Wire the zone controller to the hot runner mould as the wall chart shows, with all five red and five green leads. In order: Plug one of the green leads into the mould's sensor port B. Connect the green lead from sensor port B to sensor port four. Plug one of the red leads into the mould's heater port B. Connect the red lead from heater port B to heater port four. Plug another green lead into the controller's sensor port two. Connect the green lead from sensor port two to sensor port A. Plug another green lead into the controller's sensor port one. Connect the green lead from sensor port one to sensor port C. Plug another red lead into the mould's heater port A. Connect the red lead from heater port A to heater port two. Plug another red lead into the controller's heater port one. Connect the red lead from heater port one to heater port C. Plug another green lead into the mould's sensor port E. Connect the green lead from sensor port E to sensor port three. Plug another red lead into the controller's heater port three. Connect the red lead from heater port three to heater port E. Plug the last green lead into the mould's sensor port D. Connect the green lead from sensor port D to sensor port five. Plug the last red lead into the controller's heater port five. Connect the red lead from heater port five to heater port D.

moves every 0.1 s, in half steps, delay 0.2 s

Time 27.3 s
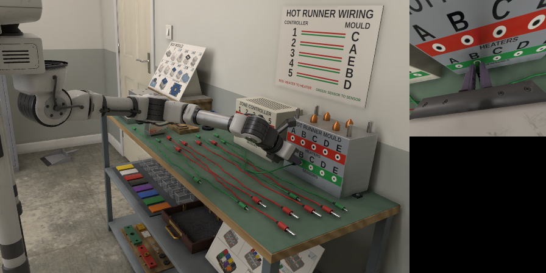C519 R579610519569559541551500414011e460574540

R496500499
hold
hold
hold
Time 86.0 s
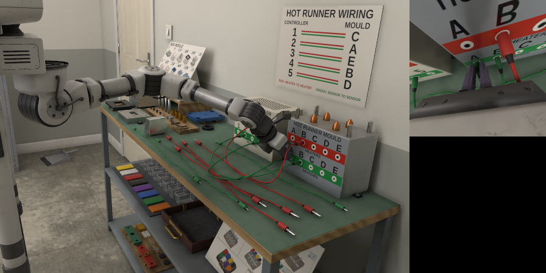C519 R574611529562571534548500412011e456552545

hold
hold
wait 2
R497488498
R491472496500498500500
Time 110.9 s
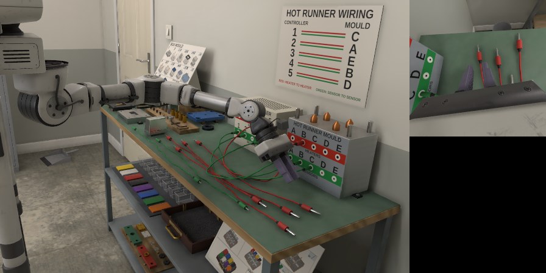C519 R567609475548571448426500432021e457563544

hold
R500500500
hold
hold
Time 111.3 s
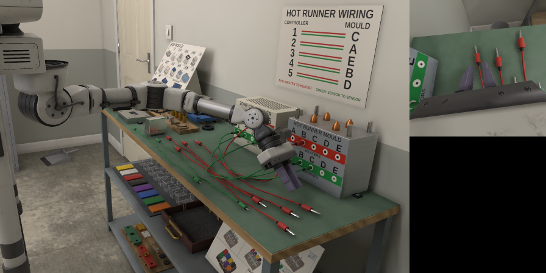C519 R568612474547571447425500434021e458564543

R506506495
R512512486
R519524479
R524530475
R524532475
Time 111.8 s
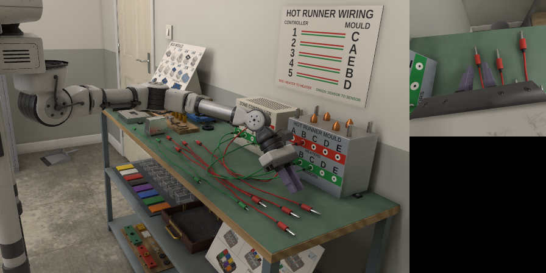C519 R570615472547571447425500434021e461565541

R519530479
R512526486
R506518492
R504512498
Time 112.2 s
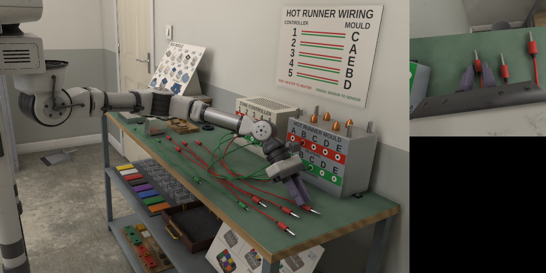C519 R574621467547571447425500434021e465569536

R503508499
R501504498
hold
R498500499500500500479
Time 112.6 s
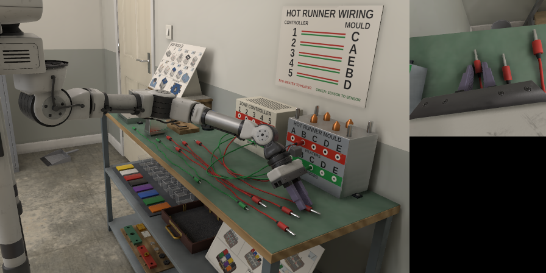C519 R575623467547571447425500434021e465570535

hold
hold
hold
hold
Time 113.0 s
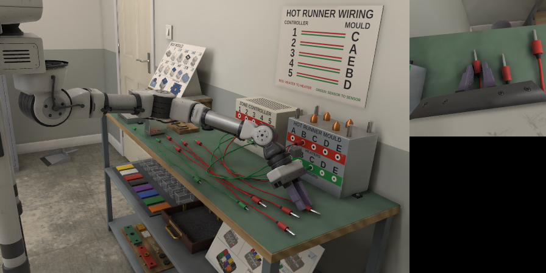C519 R574623467547571447425500434014e465570535

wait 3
R500490500
R499478502
R493460503500496500500
R488446504500492500500
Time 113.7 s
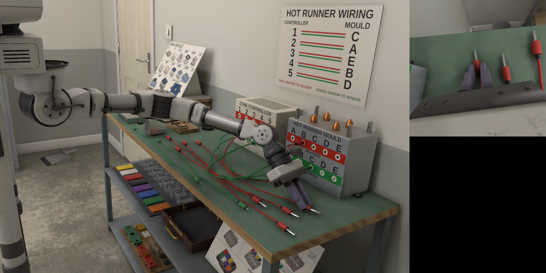C519 R574621467547571447425500434013e465569535

R478430504500486500500
R467420506500480500500
R455416513500474500500
R447418517500468500500
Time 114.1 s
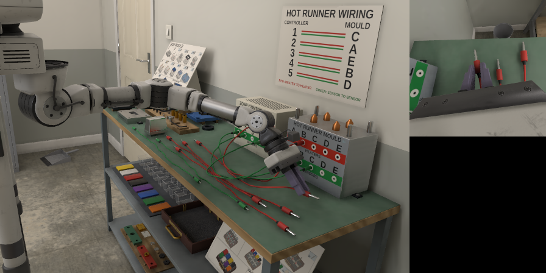C519 R570607468552571452432500427013e461557541

R443428519500464500500
R439442521500464500500
R441458525500462500500e455430513
R448468530499462502500e460470519
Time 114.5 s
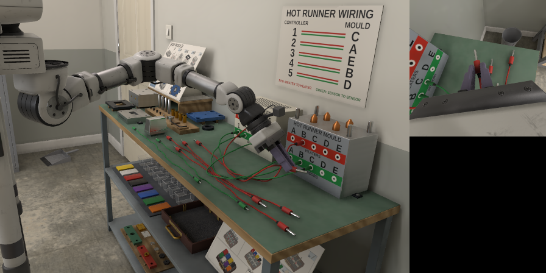C519 R558593471562571466451501413013e451535546

R457476534499462502500e466484518
R463484540500460500500e471484514
R471488546500460500500e479498512
R479492551500462500500e487520515
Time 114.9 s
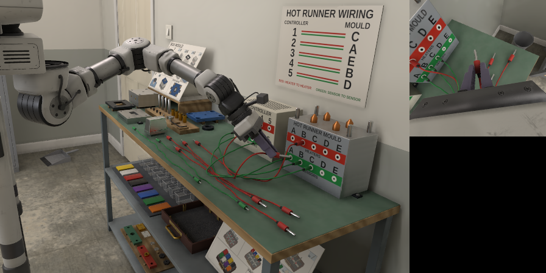C519 R548588478568571484477500403013e443530550

R492498558500462500500
R502502564500460500500
R513504570500462500500
R521506575500462500500
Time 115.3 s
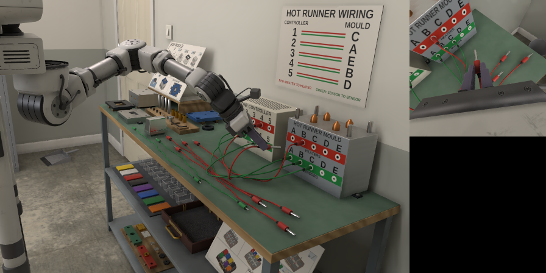C519 R546587490570571503504500400013e441532552

R531510582502462501500
R538514585502462501500
R546518585500466500500
R550520583500468500500
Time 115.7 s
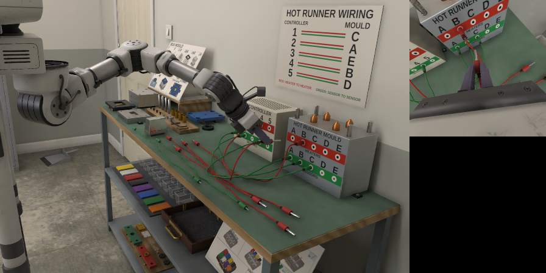C519 R552589507566572522531500405013e444533551

R548522572500476500500e530518484
R543520554501484498500e527516485
R534518536501490498500e520514489
R522514520
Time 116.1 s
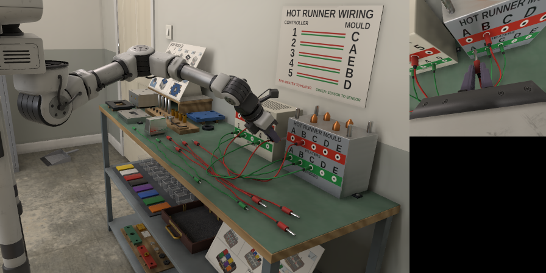C519 R562593522561572533548500412013e449537548

R510508510
hold
hold
hold
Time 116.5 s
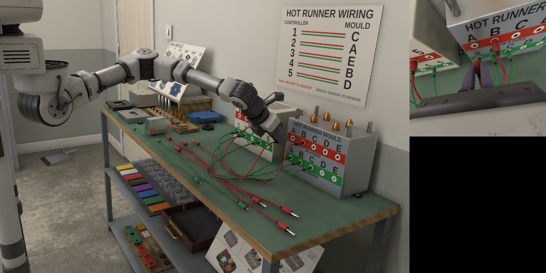C519 R565595524561571535550500413013e451539547

hold
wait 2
R503498499500498500500
R507494500
R507494500
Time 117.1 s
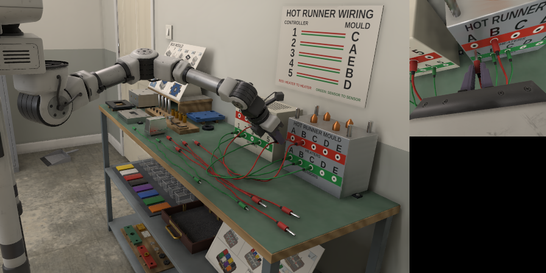C519 R565595524561571535550500413013e451539547

R507498505
R508500506
R512500508
R514500507
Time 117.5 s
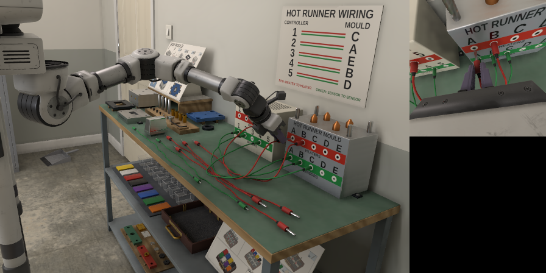C519 R567594525561571535550500414013e452539546

R516500511
R521500512
R523500513
R526500515500500500500
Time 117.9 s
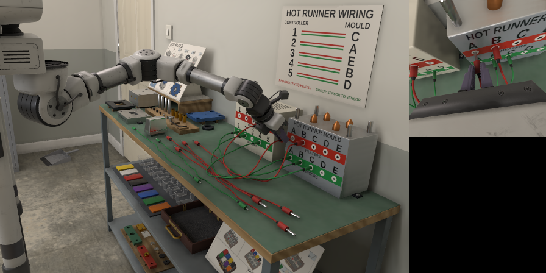C519 R570594526560572535550500414013e454540545

R524500514
R526502515
R523500513
R515500510
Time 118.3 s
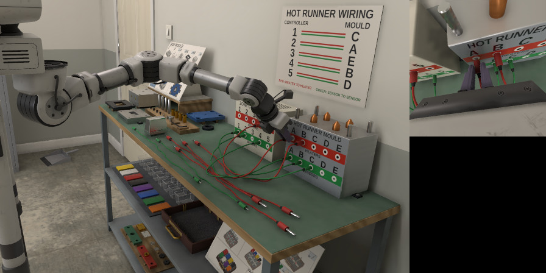C519 R573594528560572535550500414013e456541544

R513500509
R505500503
R497500501
R496500499
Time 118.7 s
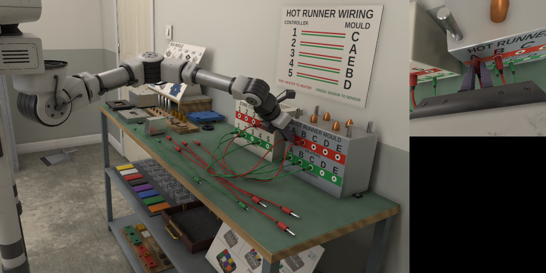C519 R574594529559573535550500414013e456541543

hold
hold
hold
hold
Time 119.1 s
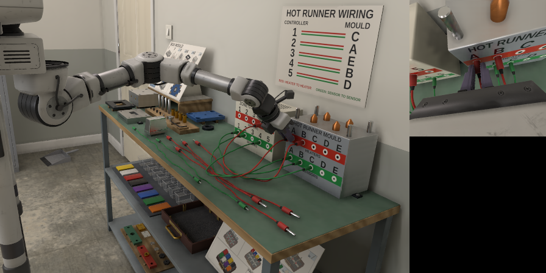C519 R574594529561571535550500413013e455541544

R497500498502500501510
R497500498502500501508
hold
hold
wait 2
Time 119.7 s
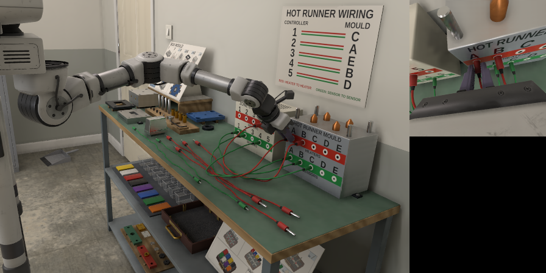C519 R573594529560571535550500413023e455541544

hold
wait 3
R496490499500498500500
R488476496
R473462493498492499500
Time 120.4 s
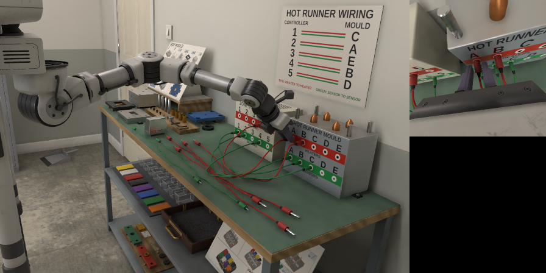C519 R573594529560572536550501414021e455541544

R456458494498482499500
R443460502500472500500
R436468512500466500500
R435478523500464500500
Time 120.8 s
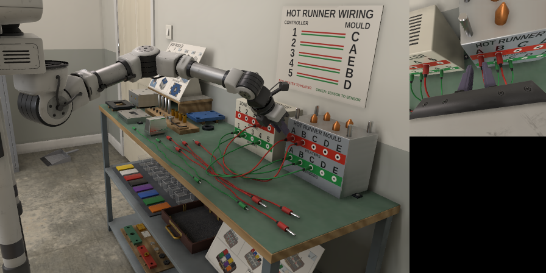C519 R565586528556571542560500420021e452534545

R438486530500462500500e486472500
R442490535500460500500
R444494542502460501500
R446498546502460501500
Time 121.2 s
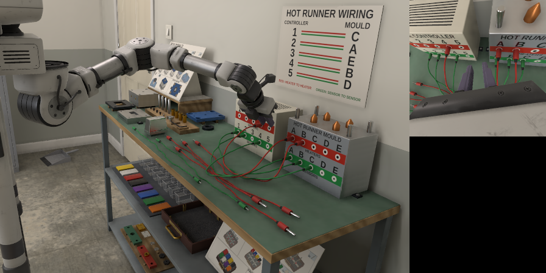C519 R552582533544571555579499438021e448529546

R446500546500462500500
R448500547500462500500
R447502548500462500500
R447504548500460500500
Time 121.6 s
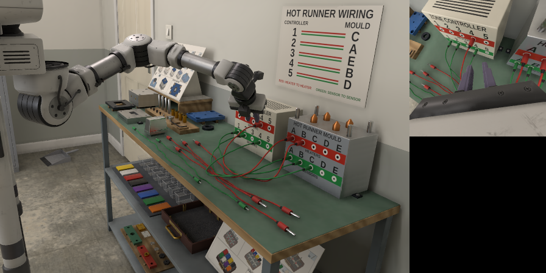C519 R541582543527571565592500462021e446528547

R447504548502462501500
R447506548502462501500
R446508550500462500500
R445512552500462500500
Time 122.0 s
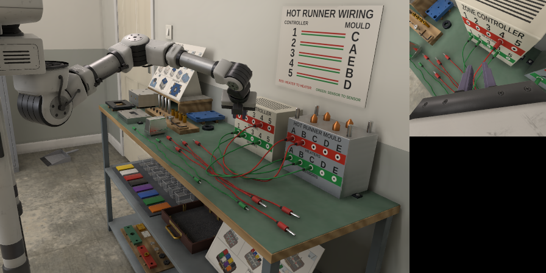C519 R530583553508571570599500489021e443528549

R445516552500462500500
R445522552502462501500
R445530555502462501500
R444546556500464500500
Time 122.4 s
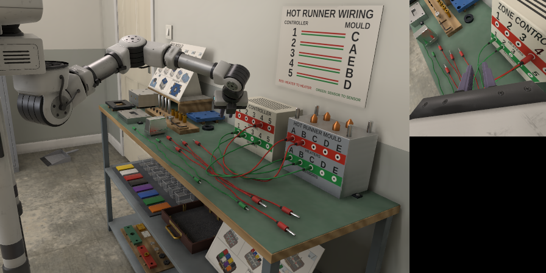C519 R519586564489571570599500516021e440530551

R446558557500466500500
R450572555500470500500e492520512
R459578549502476501500e498516506
R468576539500484500500
